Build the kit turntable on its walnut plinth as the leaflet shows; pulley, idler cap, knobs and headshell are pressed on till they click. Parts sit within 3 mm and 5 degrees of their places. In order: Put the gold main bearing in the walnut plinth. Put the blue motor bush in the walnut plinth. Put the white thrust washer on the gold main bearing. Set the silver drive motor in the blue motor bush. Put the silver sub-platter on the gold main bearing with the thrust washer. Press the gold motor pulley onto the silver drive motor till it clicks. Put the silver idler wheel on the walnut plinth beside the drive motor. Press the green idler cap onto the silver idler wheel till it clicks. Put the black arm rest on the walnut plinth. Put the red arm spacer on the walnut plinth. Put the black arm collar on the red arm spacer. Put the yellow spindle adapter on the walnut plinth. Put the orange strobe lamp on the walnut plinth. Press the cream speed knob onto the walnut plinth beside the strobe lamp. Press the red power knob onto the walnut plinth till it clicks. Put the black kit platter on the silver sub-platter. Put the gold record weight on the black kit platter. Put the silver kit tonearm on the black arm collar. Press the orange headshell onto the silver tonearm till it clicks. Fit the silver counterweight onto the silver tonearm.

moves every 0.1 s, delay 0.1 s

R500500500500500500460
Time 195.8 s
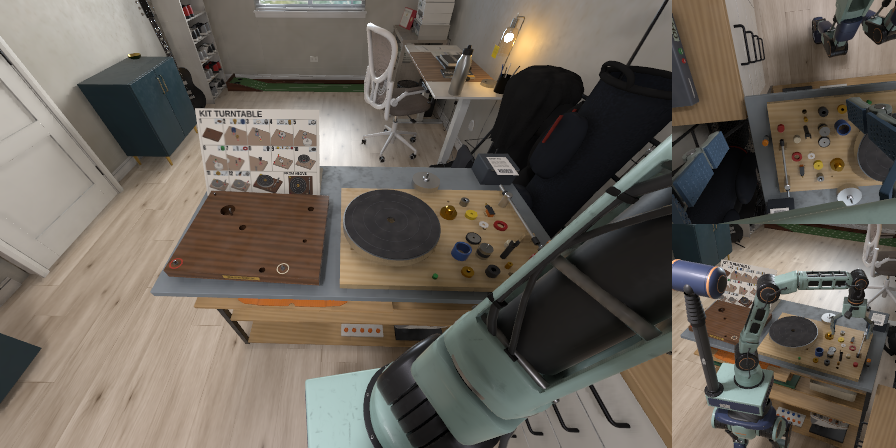C548 R639572309500600500401500487138e559508273

R496505503500502500460
R490514507500505500460
R482525512500508500460
R476535516500512500460
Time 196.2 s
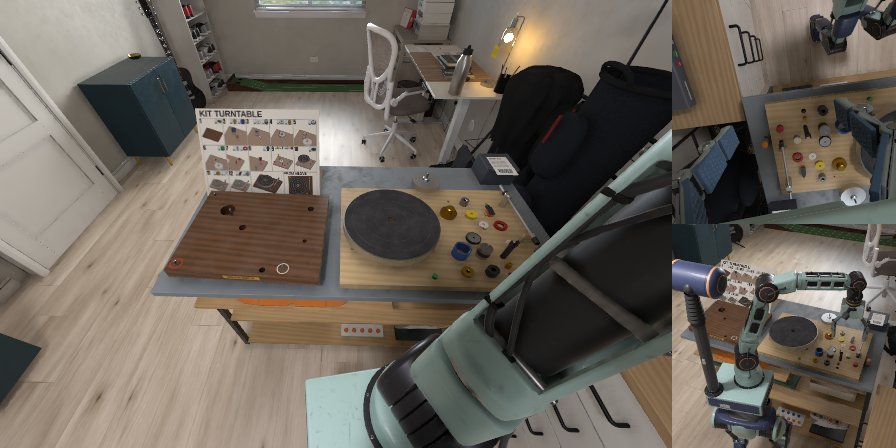C548 R636576311500600500400500492111e557508273

R471542520500515500460
R467546522500516500460
R466548522500516500474
R466548522500517500500
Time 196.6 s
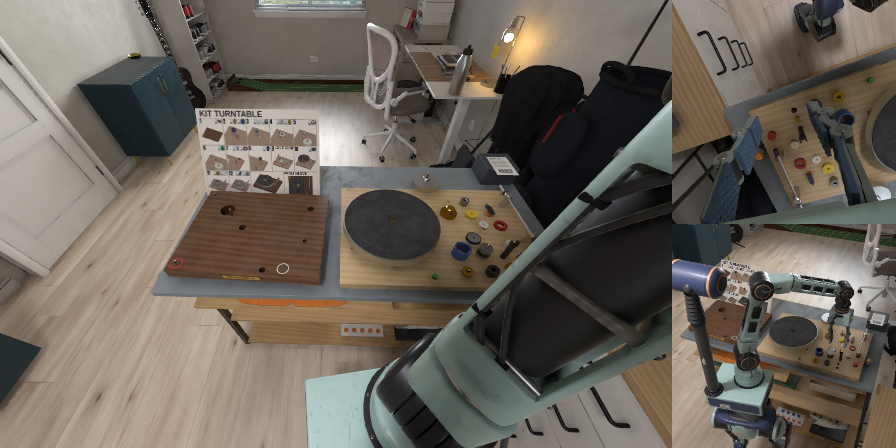C548 R623595320500600500401500514053e552506272

R466548523501517500500
R466547523501517500500
R466549523500517500500
R467549523500517500500
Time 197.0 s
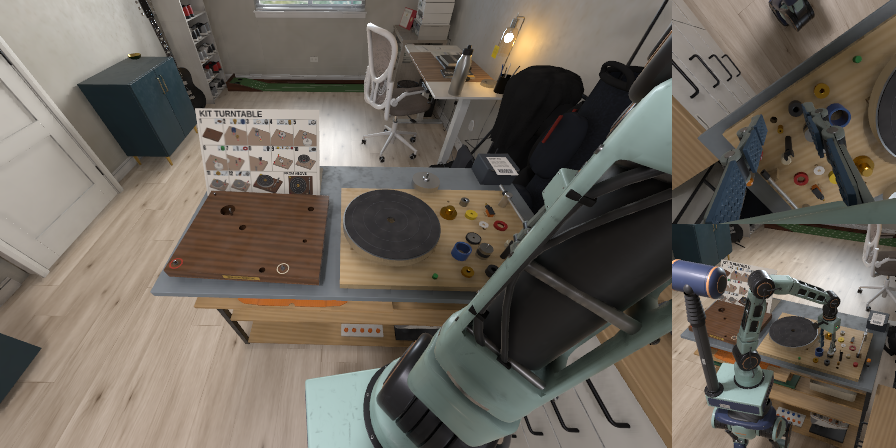C548 R606619331501600500409501542049e551507277

R469548521501515500500
R474544517501513500500
R481537512501510501500
R490527507501505501500
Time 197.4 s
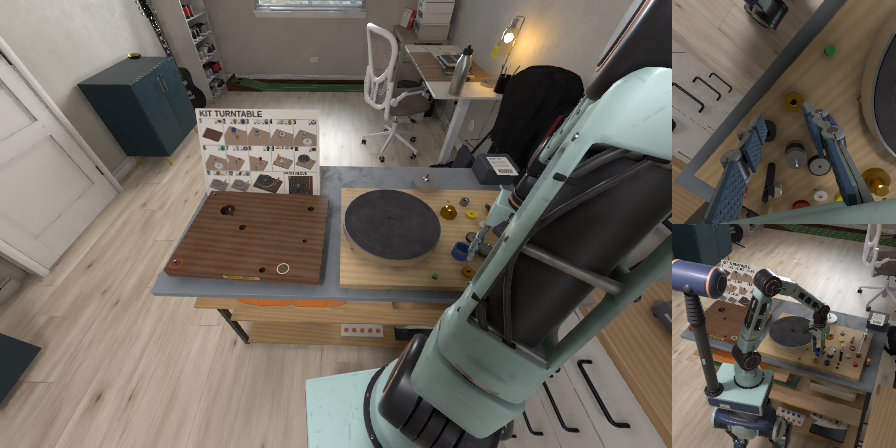C548 R596637338500600500419501558049e553510285

R496515503501502500500
R499505501
hold
hold
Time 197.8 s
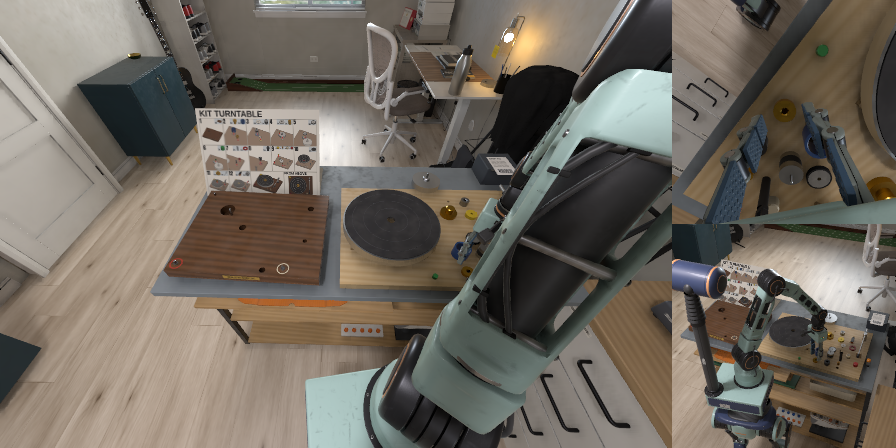C548 R594642339500600500421500561049e555512289

R500502500
R500509500
R500516501
R500516501
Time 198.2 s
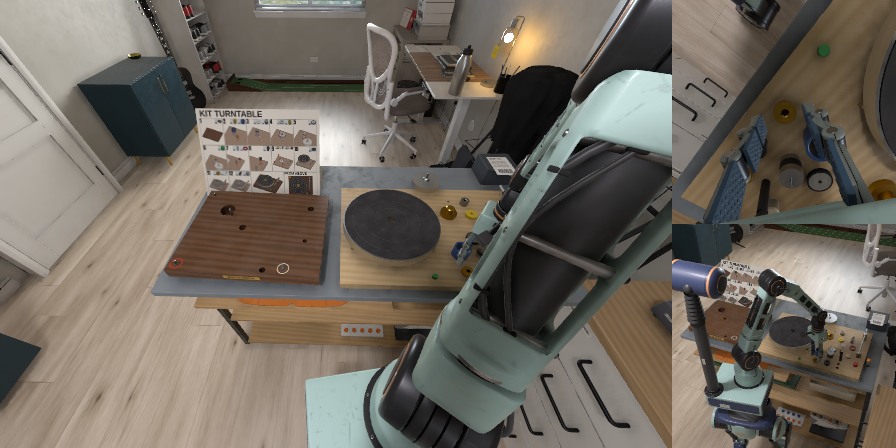C548 R594646340500600500421500561049e557513291

R499512500
R499507500
R500504500
hold
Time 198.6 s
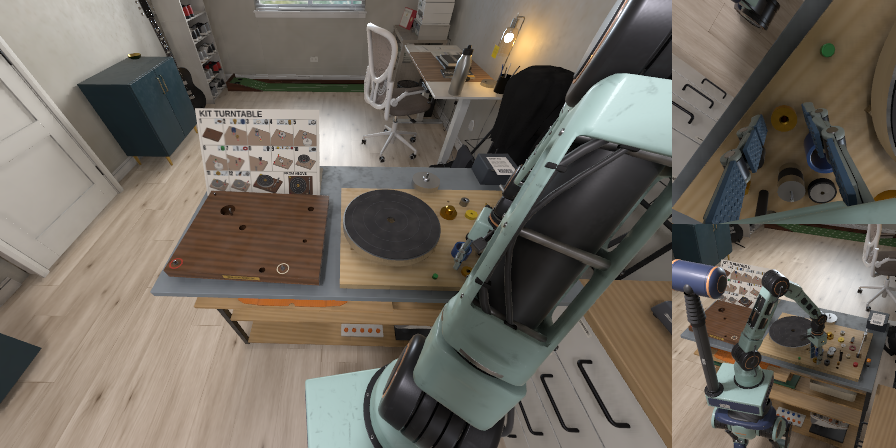C548 R594649340500600501420500561049e558514293

hold
R500500500500500500472
hold
hold
hold
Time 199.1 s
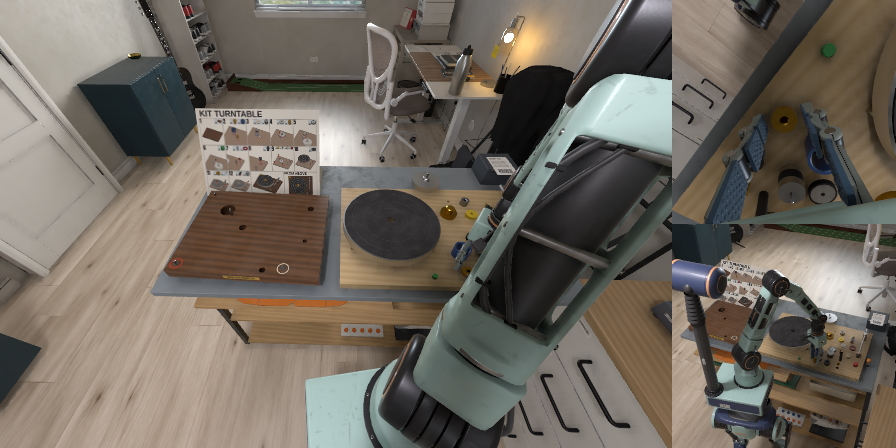C548 R594650340500600500420500561041e558514294

hold
hold
hold
hold
R500489500
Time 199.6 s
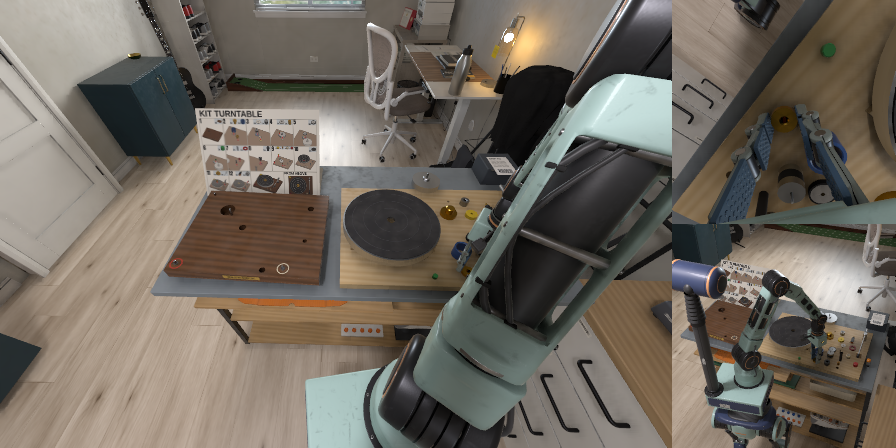C548 R594650340500600500420500561031e558514294

R500477500
R500467500
R498463501
R489467503500498500500
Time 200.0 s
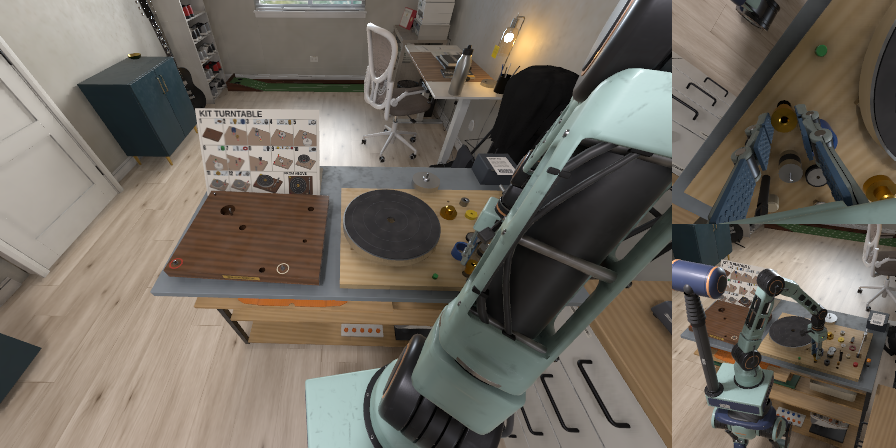C548 R594639340500600501420500561031e555511289

R478475505500495500500
R462484509499491500500
R449491512499489501500
R442496514500488501500
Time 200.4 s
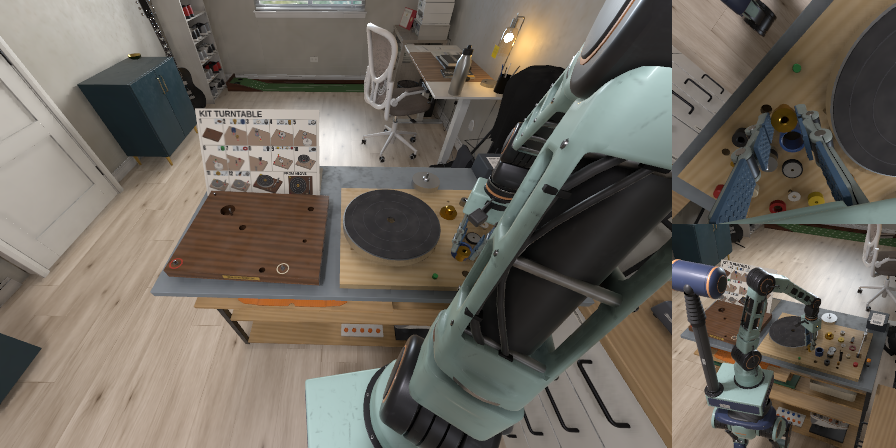C548 R578629343500600500414500551031e545507281

R440498514500487500500
R439499514500486500500
R439499514500486501500
R439499514500487502500
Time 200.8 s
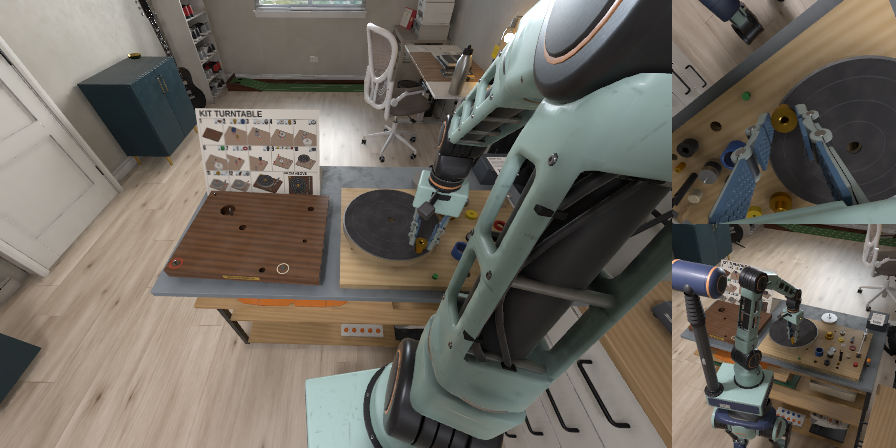C548 R555629349501600500406501535031e540506280

R440499514500487501500
R440499514501487501500
R439499514501487501500e494504514
R438500514500487501500
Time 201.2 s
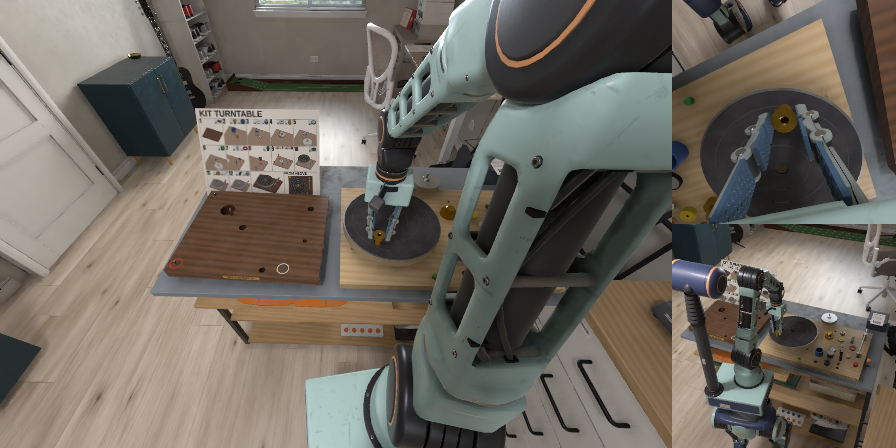C548 R528628354500600501401500515031e536507283

R440499515500487501500
R438499515500486501500
R439499514500486501500
R438500514501487501500
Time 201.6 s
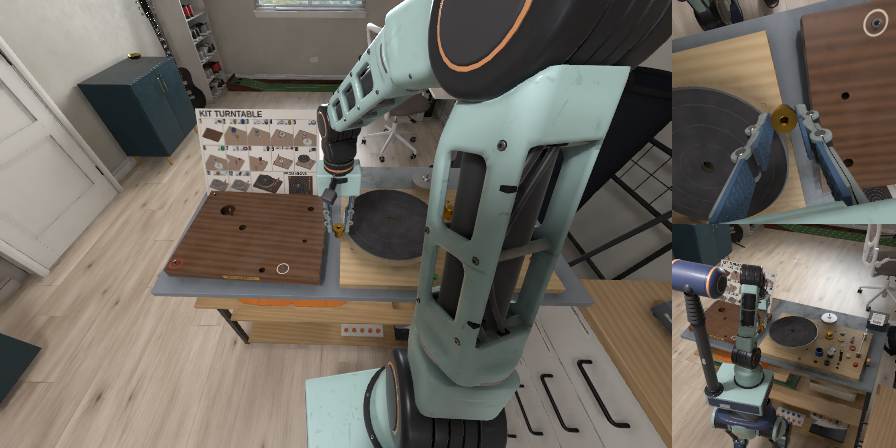C548 R501628361500600500400500495031e532510292

R439499514501487501500
R438499514501486501500
R439499514500487500500
R440499514500487500500
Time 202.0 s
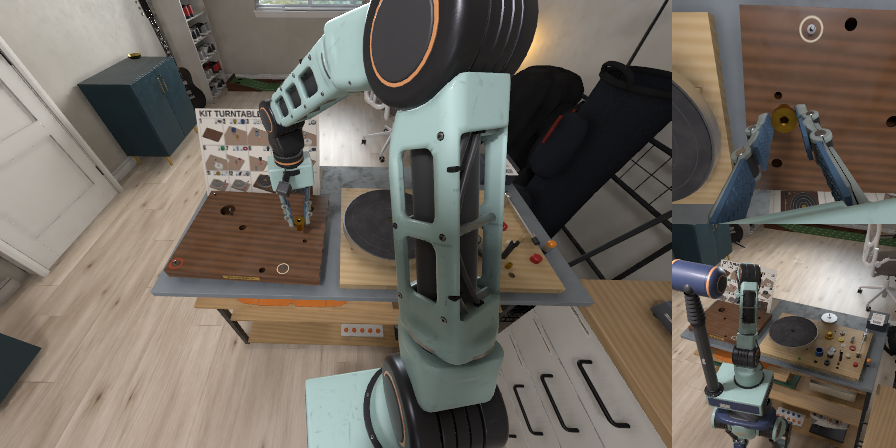C548 R475628366500600500403500475031e523516303

R439500515501487501500
R439500514501487501500
R440501514501487501500
R446507512501488501500
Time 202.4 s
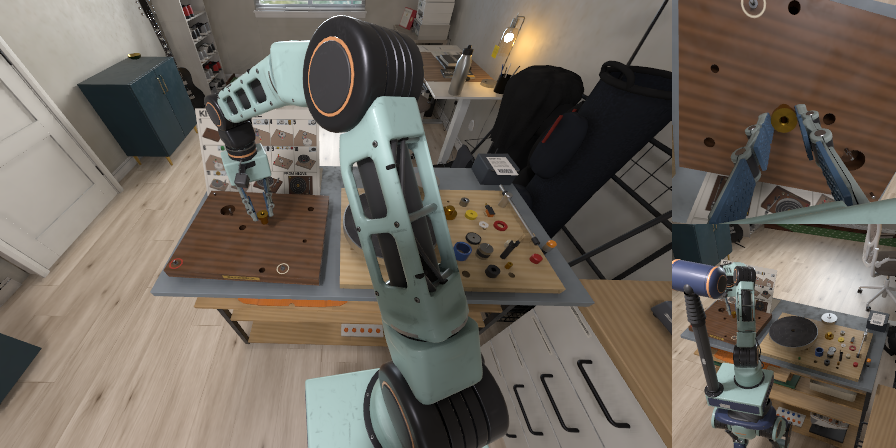C548 R448627372500600500410500456031e510527315

R456513510501490501500
R471517507501493501500
R486517504
R496510502
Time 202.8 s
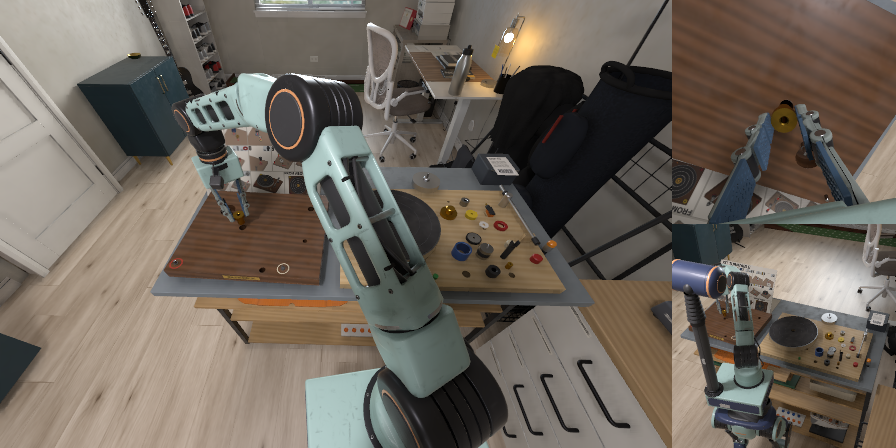C548 R432634376500600500416500445031e497540322

hold
R501500499
hold
hold
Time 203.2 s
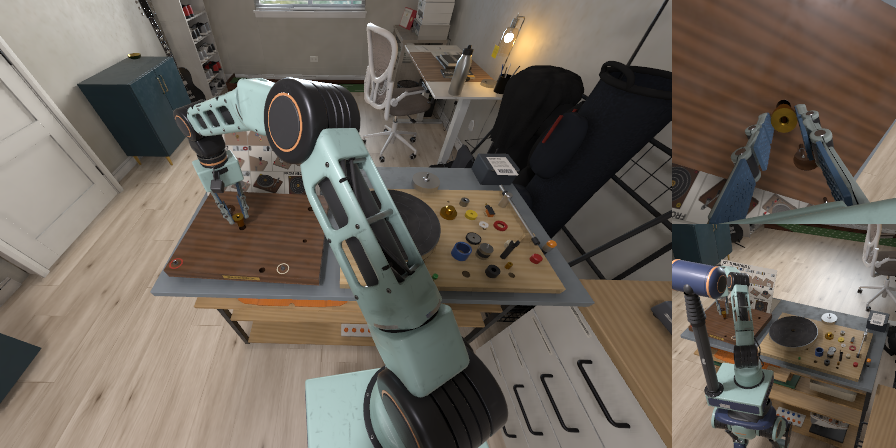C548 R431635376500600501416500445031e496541322

R500500500
R500502500
R500504500e502504504
R500506500e502504504
R500506500
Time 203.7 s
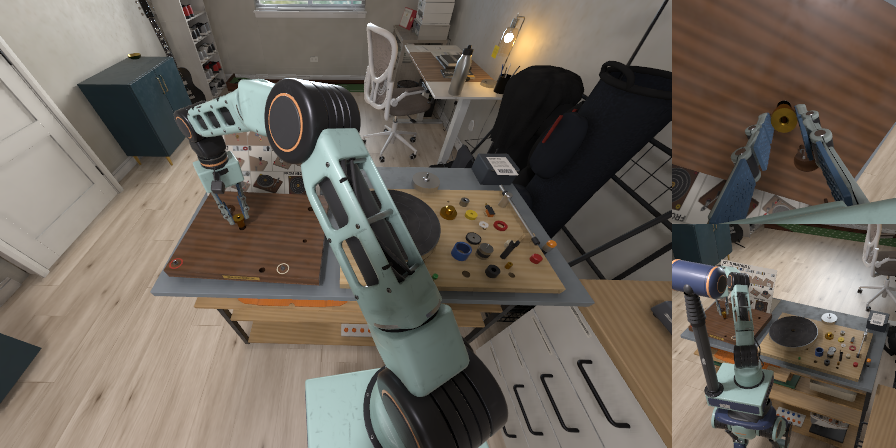C548 R431636376500600501416500445031e497542323

R500505500
R501505500
R501505500
R500505500
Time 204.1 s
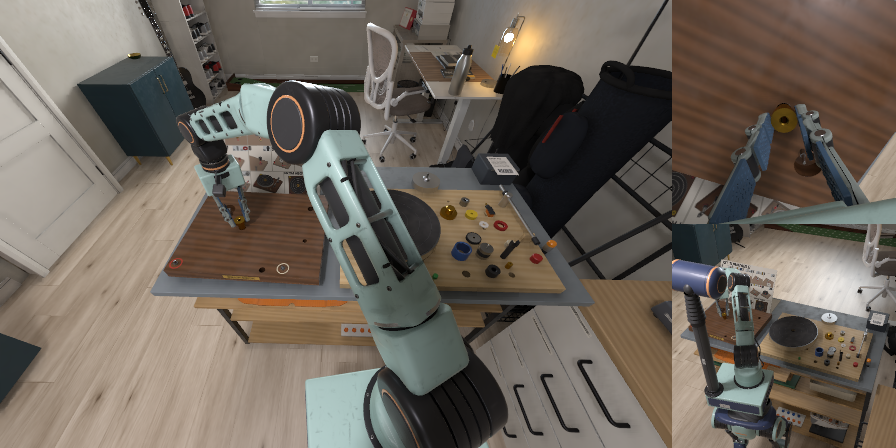C548 R431639376500600501416500445031e497543324

R500505501
R500505500
R500505500
R500505500
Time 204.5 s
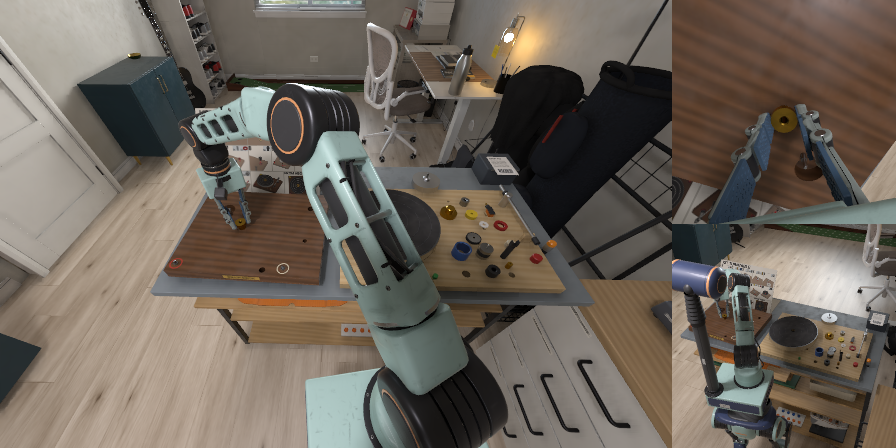C548 R431641376500600501416500445031e497543324

R500505500
R500505500
R500506500
R500506500
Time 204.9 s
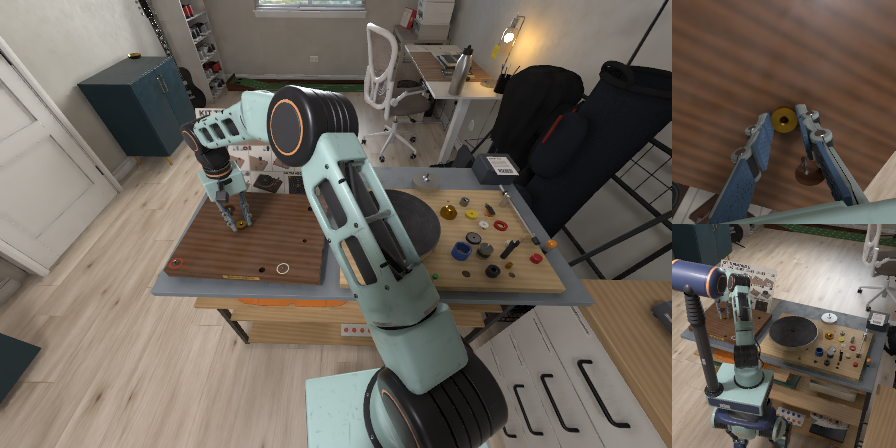C548 R431643376500600501416500445031e496544325

R500504500
hold
hold
R500502500499500500514
R500502500499500500509
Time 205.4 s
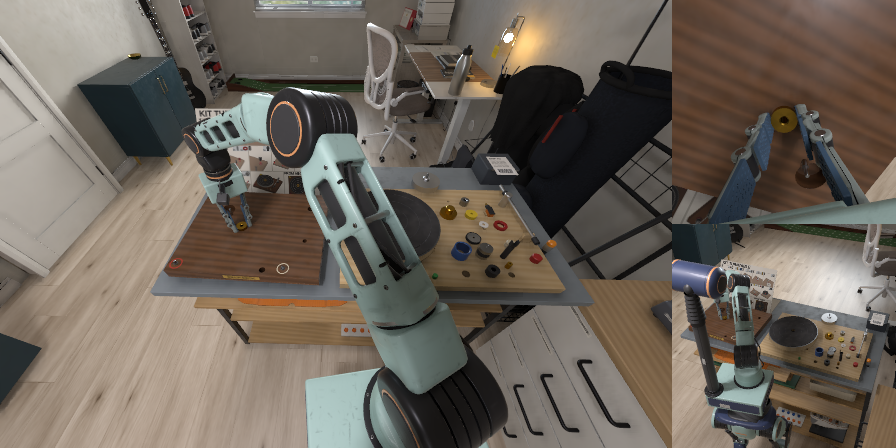C548 R431644376500600501416500445031e496545325

R500501500500500500500
R500499500
R500491500
R501481500
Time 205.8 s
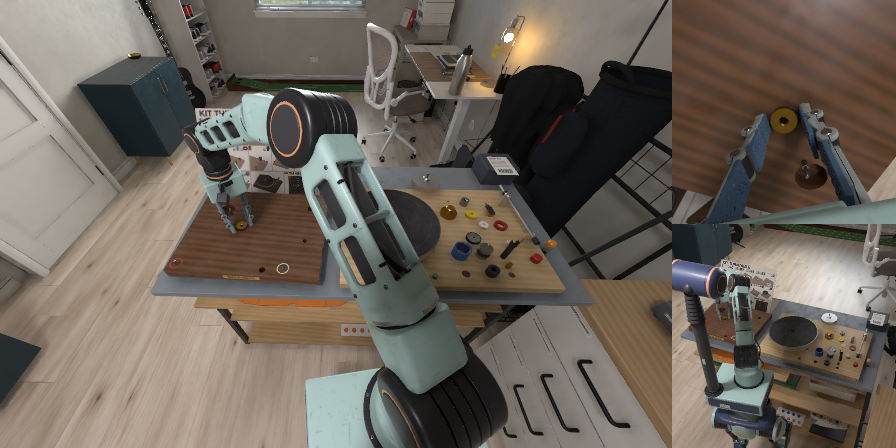C548 R431645376500600500416500445040e496545325

R505479500501501500500
R512483499501503500523
R526488497501506500500
R540492495501509500500
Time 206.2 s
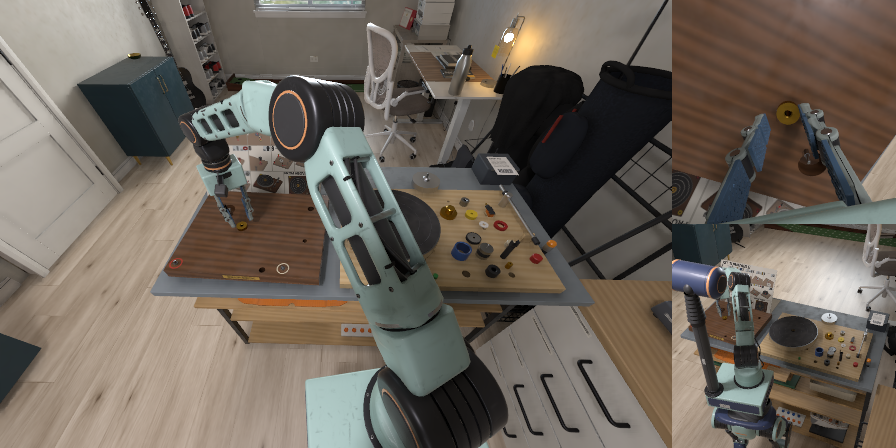C548 R434637376500600501415500447040e499540322

R553495493501511500500
R559497492501513500500
R562498492501514499500
R564499492501514499500
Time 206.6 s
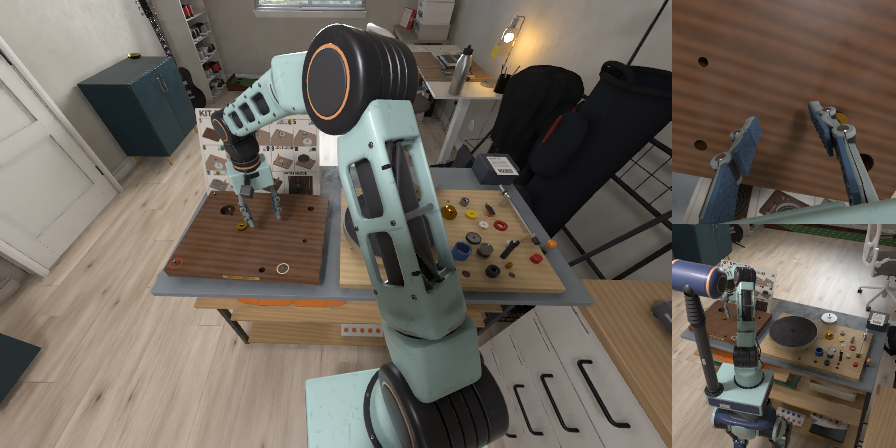C548 R458635373500600504407501464063e515524313

R563499491501514499500
R563498492502515499500
R562498492502514500500
R563498492501514499500
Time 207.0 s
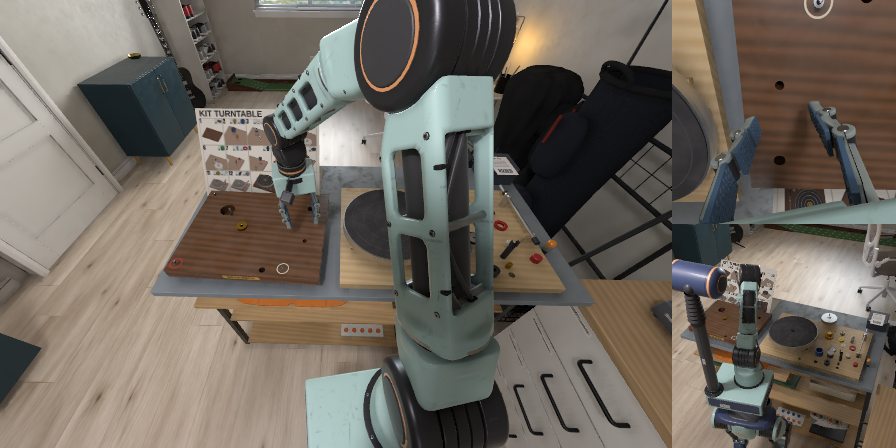C548 R482634370501600507402502483063e523517305

R563499491501514499500
R562499492501514499500
R563498492502514499500
R564498492502514499500
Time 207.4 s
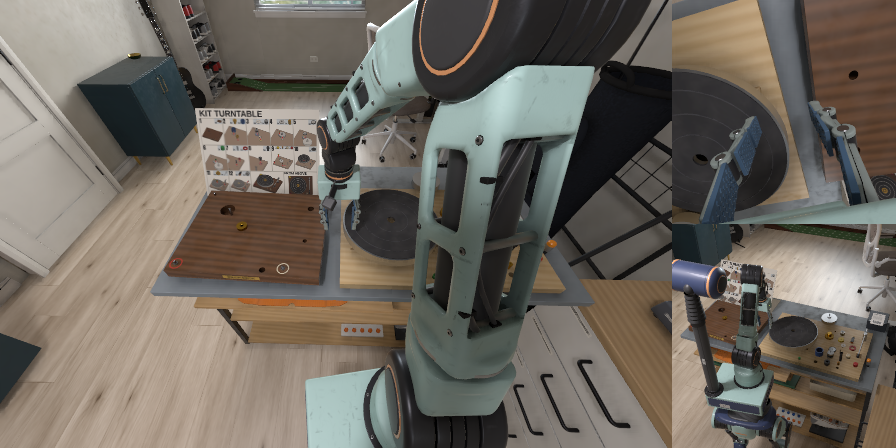C548 R509634367503600509400502504063e531511295

R562499492501514499500
R562499492501514499500
R562499492502514499500
R563498491502514499500
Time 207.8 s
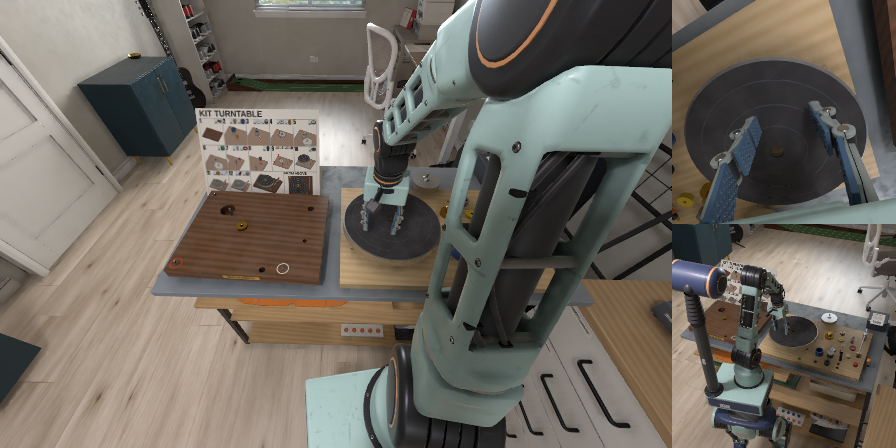C548 R537633363505599511403502525063e537508288

R562499492502514499500
R563499492502514499500e516500497
R563499492502514499500
R562499492502514499500
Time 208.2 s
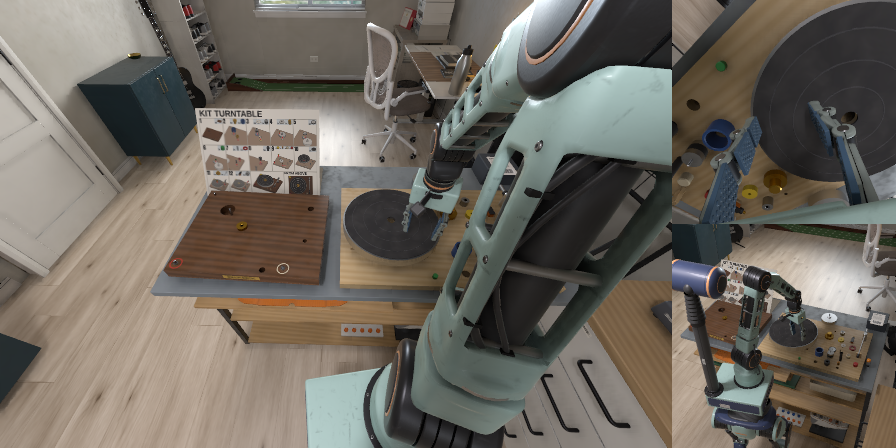C548 R565633360508599513411501545063e543508285

R556503493501513499500
R549507494501511499500
R534511496501508499500
R518513497501504499500
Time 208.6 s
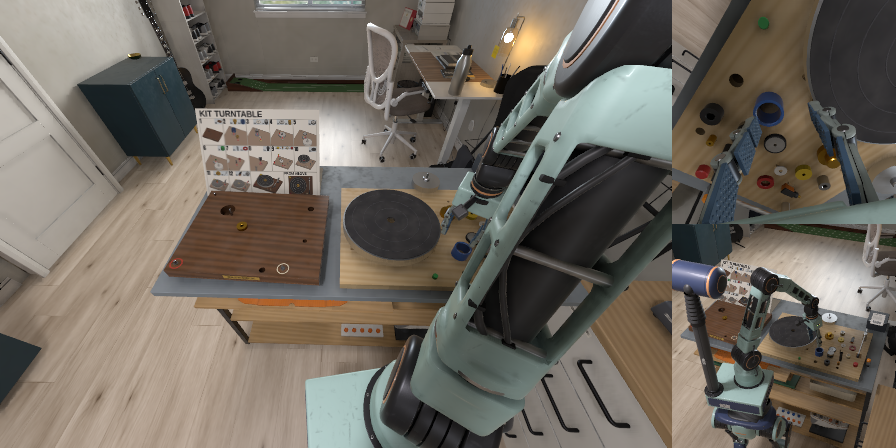C548 R591634356511599513422500562063e551510288

R507509499
hold
hold
hold
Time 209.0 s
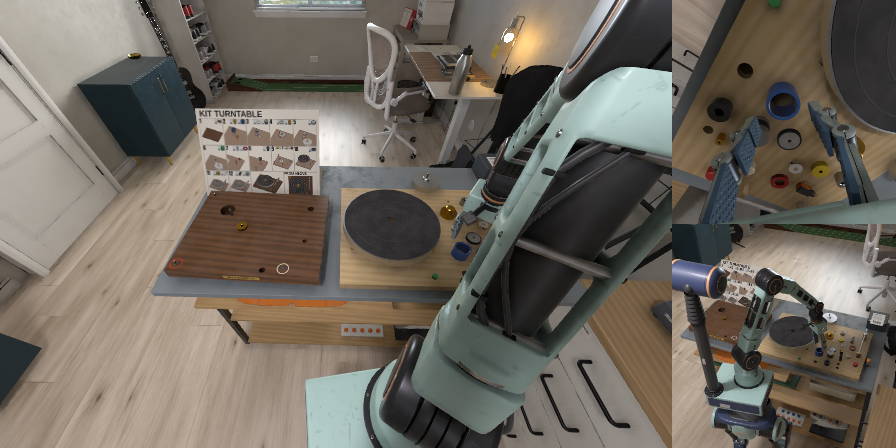C548 R594638356511598514423500564063e553511290

R499508500
R499515500
R500516500
R500512500
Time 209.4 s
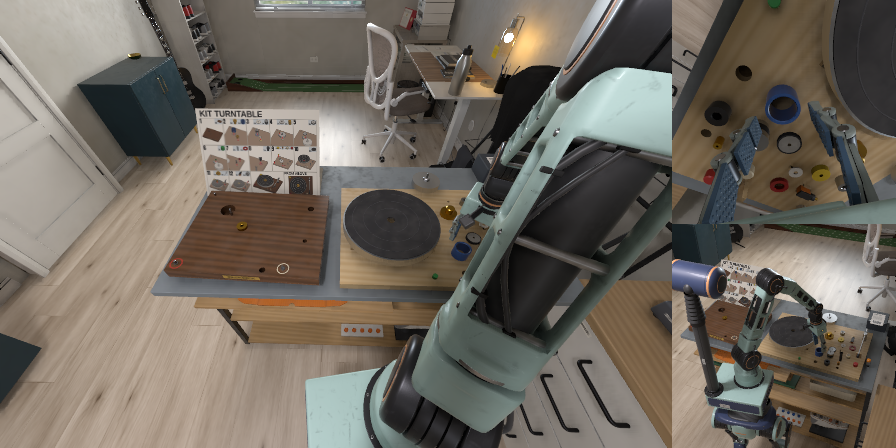C548 R594641356512598514423500564063e553512291

R500507499
R500504500
hold
hold
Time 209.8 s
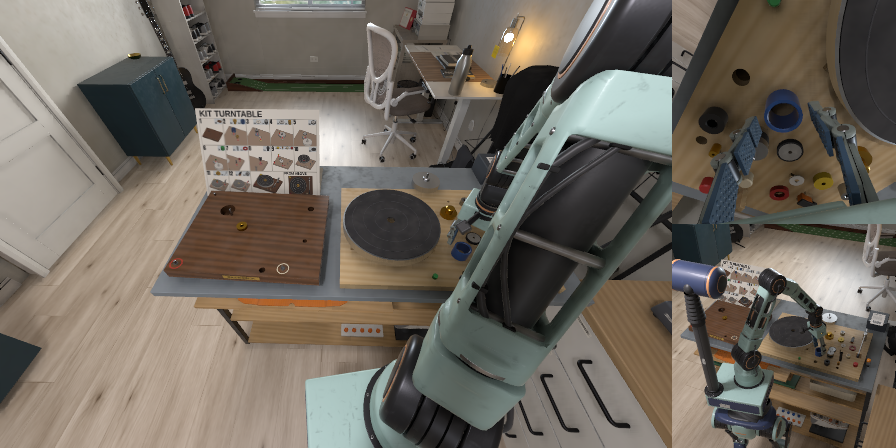C548 R594644356512598514423500564063e555513294

R500500500500500500473
hold
hold
hold
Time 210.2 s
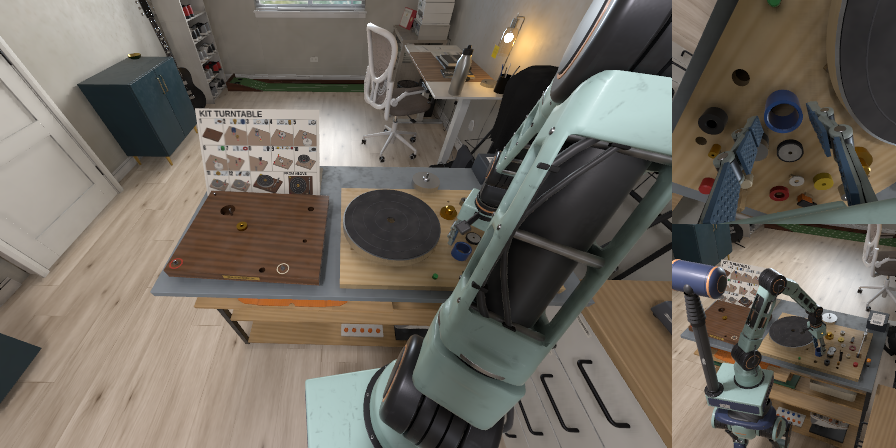C548 R594645356512598514423500564054e555513294

hold
hold
hold
hold
R500489500
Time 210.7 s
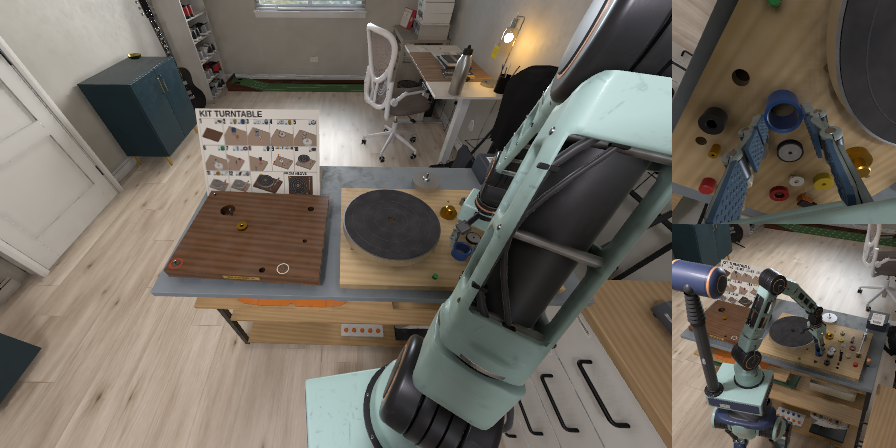C548 R594645356512598514423500564046e555513294

R500478501
R498472501
R493472502500498500500
R479476505499495500500
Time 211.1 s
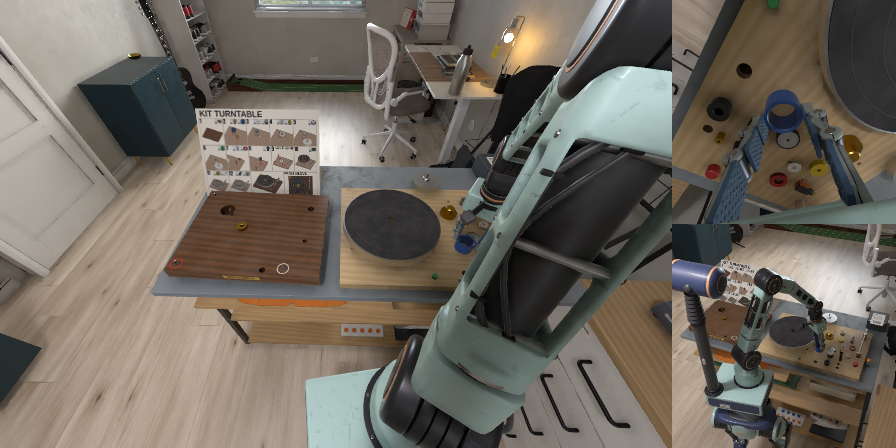C548 R593635356512598514423500564046e552511289

R463482509499492500500
R450489512500489500500
R444494512500487500500
R440497513500486500500
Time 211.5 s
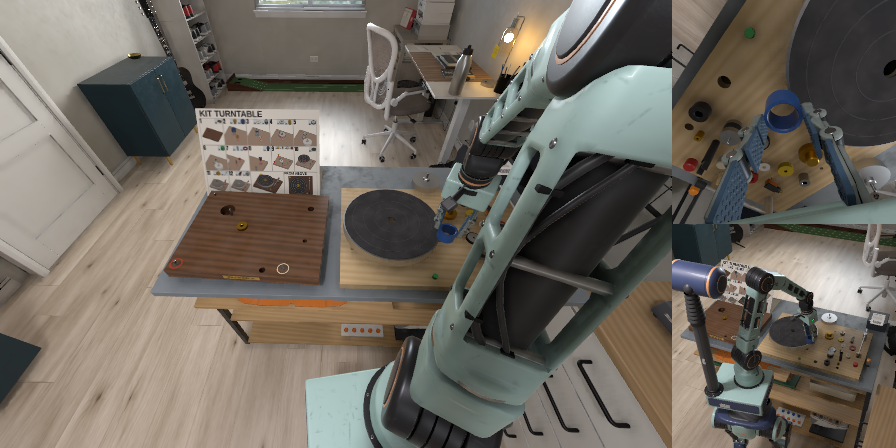C548 R576628360510598515415501553046e545508284

R439498514500487501500
R441498514500487501500
R441498514500486501500
R440498514500486501500
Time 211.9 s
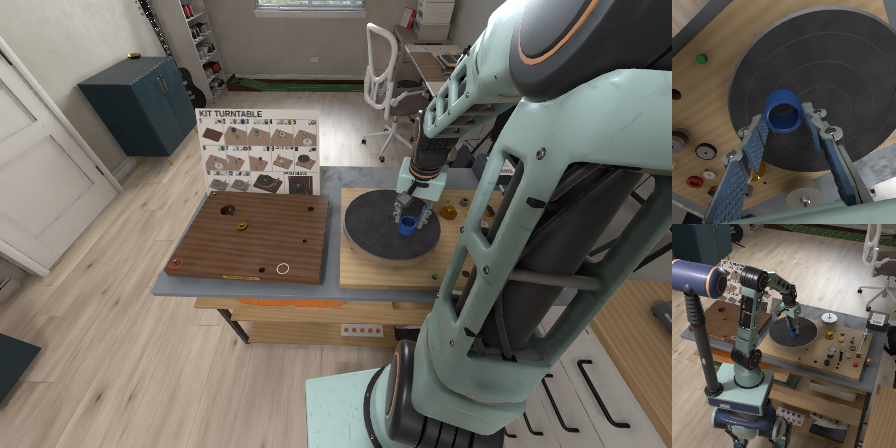C548 R550627366507598517406501534046e539507283

R440498513500487501500
R440498513500487501500
R441498514500487501500
R440498514500486501500
